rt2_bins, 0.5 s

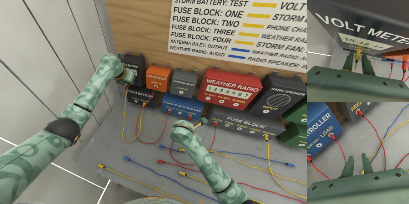R 406 -194 916, 38 -44 -82, -76 -65 0, 23. L 662 133 1049, 53 -17 -83, -32 -95 0, 23. Base. Head 0 47. Camera 115 0 1477, 68 0 -74, 0 -100 0

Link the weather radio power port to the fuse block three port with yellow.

0 114 71 145 127 128 114 201 99 139 151 128 129 130 201 128 128 128 128 128
